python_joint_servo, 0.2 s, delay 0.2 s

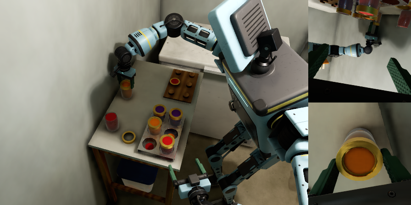R joints 130 47 -125 73 107 -72 150, 582 -412 95, 0 -1 -100, 76 -65 1, 70. L joints 115 71 -110 108 -6 50 76, 443 199 194, 2 -98 -20, 100 2 0, 100. Torso joints 430. Base. Camera 666 602 1054, -16 -65 -74, -97 23 1
right.servo_j([2.263, 0.826, -2.182, 1.273, 1.869, -1.251, 2.615])
right.gripper.move(0.070)
left.servo_j([2.003, 1.241, -1.919, 1.887, -0.098, 0.864, 1.318])
left.gripper.move(0.100)
torso.move(0.430)
base.move(0.000, 0.000, 0.000)

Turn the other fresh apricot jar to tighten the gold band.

right.servo_j([2.335, 0.839, -2.167, 1.350, 1.861, -1.301, 2.260])
right.gripper.move(0.058)
left.servo_j([2.001, 1.241, -1.920, 1.886, -0.097, 0.865, 1.315])
